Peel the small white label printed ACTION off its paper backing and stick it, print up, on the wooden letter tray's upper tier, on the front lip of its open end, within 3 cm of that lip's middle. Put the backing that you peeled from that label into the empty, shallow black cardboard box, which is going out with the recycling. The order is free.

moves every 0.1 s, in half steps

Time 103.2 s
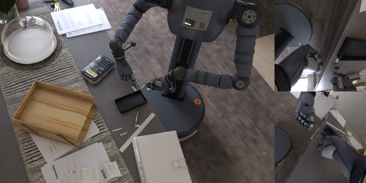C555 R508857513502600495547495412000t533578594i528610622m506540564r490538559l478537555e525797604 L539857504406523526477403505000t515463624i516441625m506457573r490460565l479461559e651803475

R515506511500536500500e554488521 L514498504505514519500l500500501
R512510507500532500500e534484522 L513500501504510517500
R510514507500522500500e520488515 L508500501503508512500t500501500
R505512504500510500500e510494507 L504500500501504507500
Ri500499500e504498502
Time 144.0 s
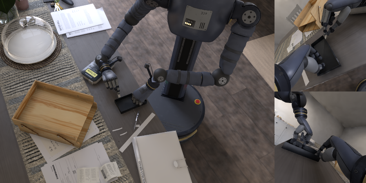C555 R495847483536561429517421441000t515542624i516553625m506545565r490542558l478541552e513806587 L524855473499600500588501548005t516467624i515438625m507457574r490460566l479461559e627805482

hold
Lt499504501
R500500500
hold
Lt499505501
hold
R501502498 Lt498505502
Lt498506502i500500501
R501502498
R501502498 Lt498507501
R502504496 Lt498507501
Li500499500
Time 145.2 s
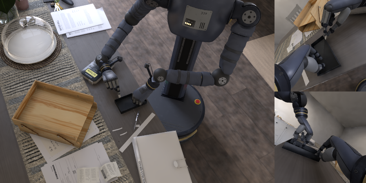C555 R496848483536561429517421441000t515542624i516553625m506545565r490542558l478541552e513806587 L524855474499600500588501548006t515469625i515439626m507457574r490460566l479461559e626805482

hold
R499502497
hold
Li500499499
Lt500504500
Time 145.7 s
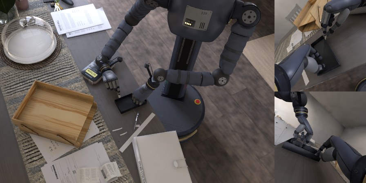C555 R496848482536561429517421441000t515542624i516553625m506545565r490542558l478541553e513806586 L524855474499600500588501548008t514470625i515438625m507457574r490460566l479461559e626805482

L505516498t500503500
L505514498
R500500500 Li500500501
R500498500 L505514498
R499496502 Lt501502501
R499496502
